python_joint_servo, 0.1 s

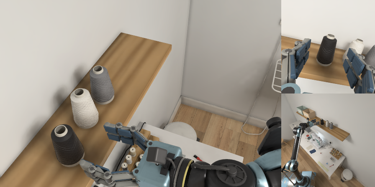R joints -77 13 53 -75 33 -104, 574 727 1529, 70 70 -15, 71 -71 1, 82. Camera 264 739 2023, 64 -21 -74, -35 -94 -4
arm.servo_j([-1.336, 0.231, 0.921, -1.311, 0.570, -1.808])
arm.gripper.move(0.082)

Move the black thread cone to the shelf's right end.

arm.servo_j([-1.336, 0.251, 0.916, -1.324, 0.566, -1.794])
